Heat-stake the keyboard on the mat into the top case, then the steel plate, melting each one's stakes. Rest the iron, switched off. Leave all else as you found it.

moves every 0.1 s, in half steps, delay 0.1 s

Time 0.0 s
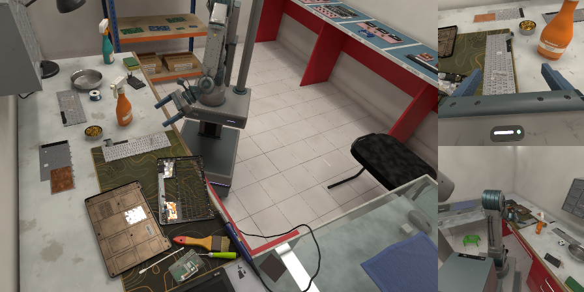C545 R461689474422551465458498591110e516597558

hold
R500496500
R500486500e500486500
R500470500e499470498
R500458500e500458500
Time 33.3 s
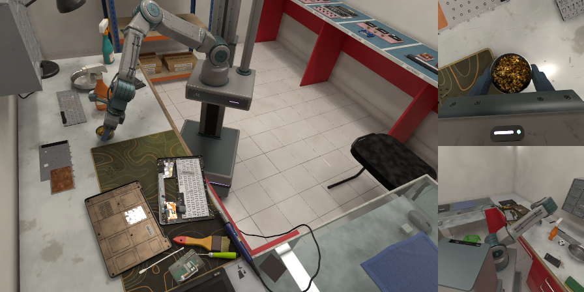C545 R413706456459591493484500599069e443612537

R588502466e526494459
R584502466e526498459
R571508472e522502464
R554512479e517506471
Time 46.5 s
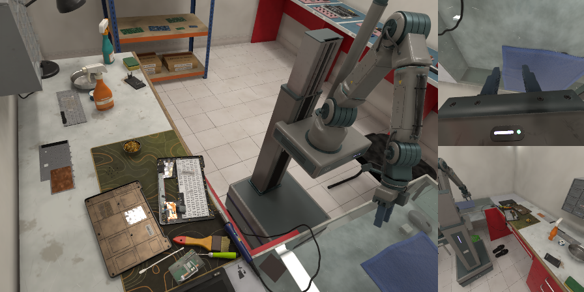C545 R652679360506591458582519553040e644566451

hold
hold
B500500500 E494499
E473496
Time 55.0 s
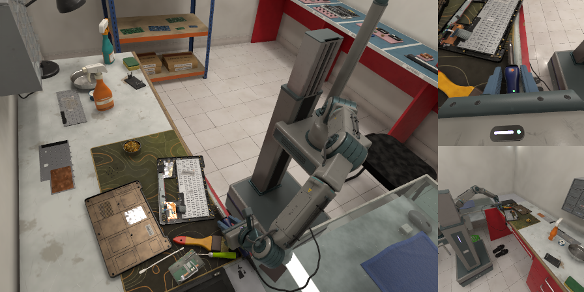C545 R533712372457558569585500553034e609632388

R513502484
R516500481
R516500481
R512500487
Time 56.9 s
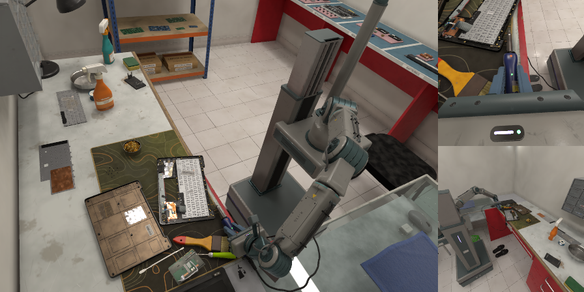C545 R537712367457558569585500553021e611635387

R504458502499498498500
R510452502499496498500
R520452502499494496500
R537458500499486490500
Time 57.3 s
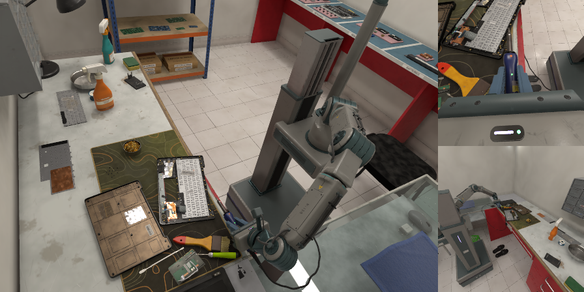C545 R539702367456559567583499555021e614625389

R555464500498478486500
R575470499497470481500
R590474497498464476500
R595476498498460476500
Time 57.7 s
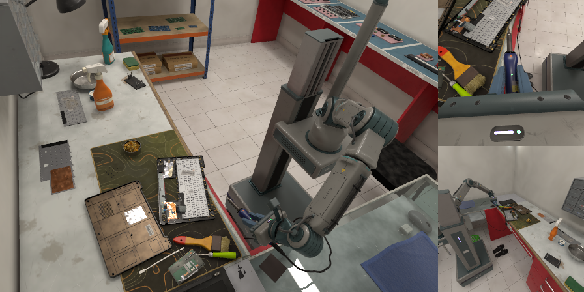C545 R554695367451567556568489572021e625607395

R597476496498460476500
R597476496496460474500
R597476496498460473500
R598476498498460473500
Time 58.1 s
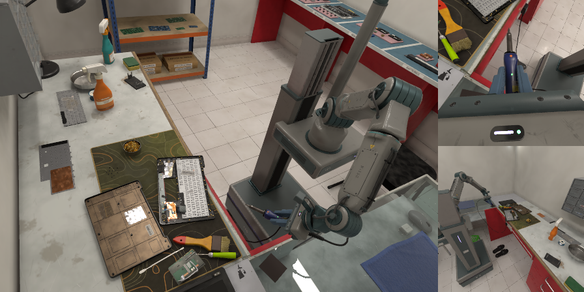C545 R575690366450577539540480590021e634590407

R598478498498462473500
R598478498498462476500
R598476498498460476500
R601476498498460473500
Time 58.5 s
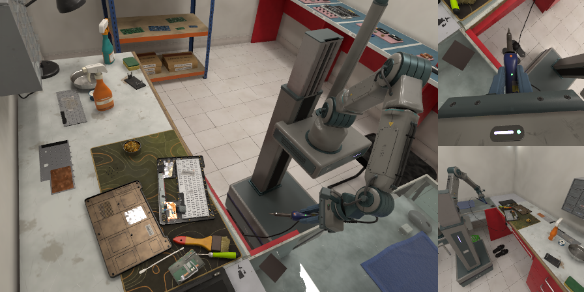C545 R597685365456587523507478597021e638579420

R599476499498462473500
R598476498498462473500
R601476498498460473500
R602476500496460474500
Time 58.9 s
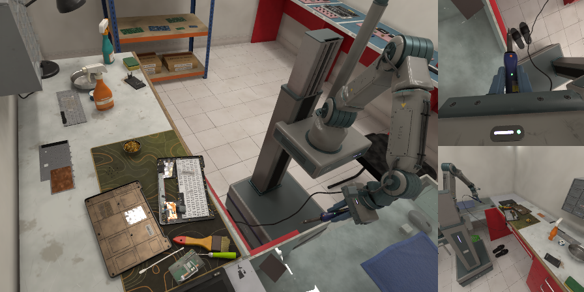C545 R619680365469595510474481595021e640573431

R602474500498460476500
R602474500499460474500
R599476499498462473500
R596476502499462474500
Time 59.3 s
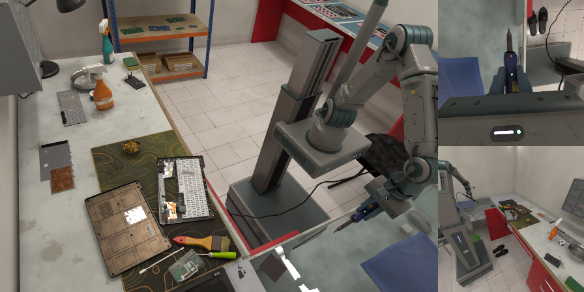C545 R641675365486599501444491583021e642569439

R591476501499464477500
R568482500499474483500
R540490500498486488500
R518496500500494494500
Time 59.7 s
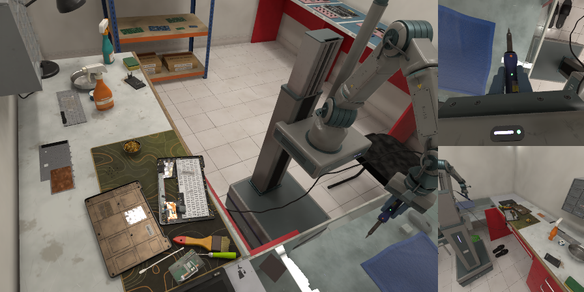C545 R655671365498600498429500570021e643568442

R506498500
R500498500502500499500
hold
hold
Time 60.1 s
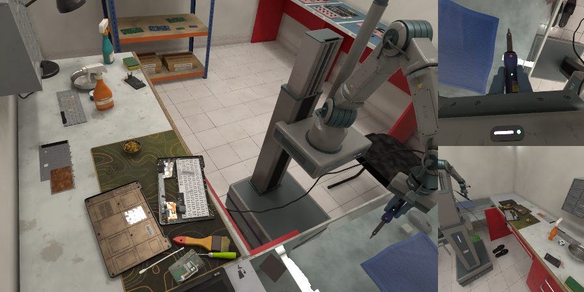C545 R657670365500600499428501569021e643568442

R500500500
hold
hold
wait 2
B497500499
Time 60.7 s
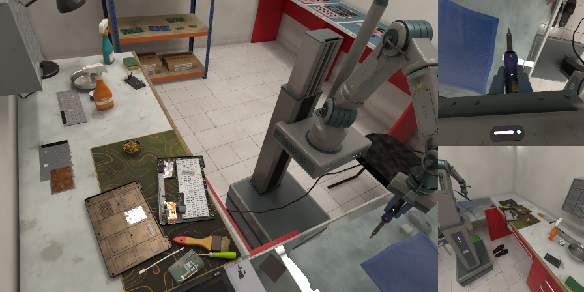C545 R657671365500600499428501569021e643568442

B491500497
B484500494
B477500490
B470500488
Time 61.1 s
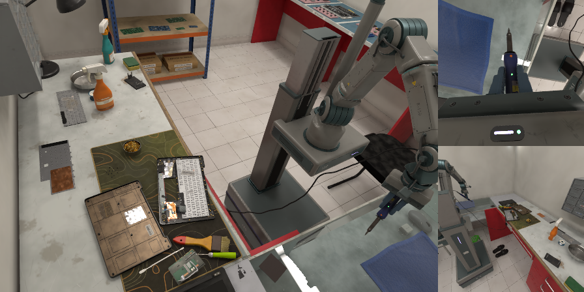C545 R653671369500600499428501570021e640568445

B464501486
B458501484
B453501482
B448501482
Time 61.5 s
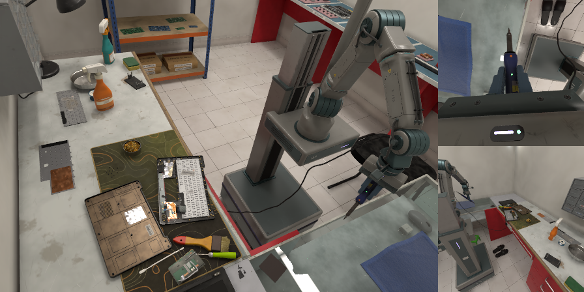C545 R639671382500600499432501573021e631568458

B444501480
B440501478
B436502476
B433502474
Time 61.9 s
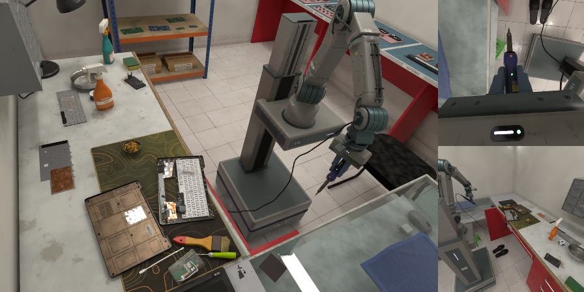C545 R617671407499600499437501578021e613568486

B431502475
B429502476
B428502474
B427502474
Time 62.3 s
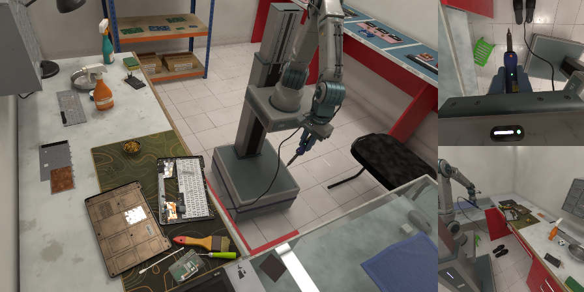C545 R596671436499600499444501583021e598568514

B427502474
B428502474
B430502474
R500500500 B432502476
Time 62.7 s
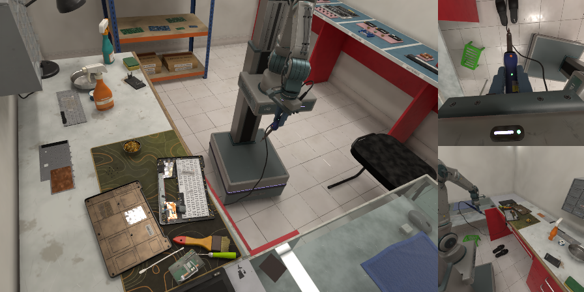C545 R579670463499600499450501586021e588568537

B435501477
B438501478
B441501478
B445501479
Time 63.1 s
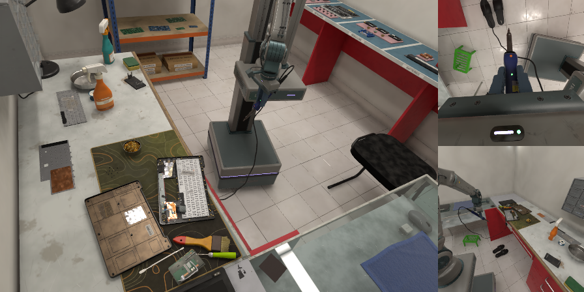C545 R564671492499600499456501590021e578568566

B451501481
B456501483
B461501486
B467501489
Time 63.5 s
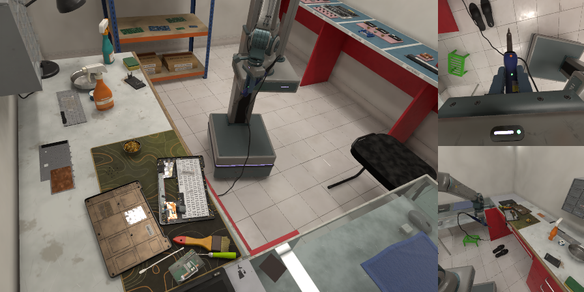C545 R552671516499600499462501592021e571568592

B474501491
B480501494
B486500496
hold
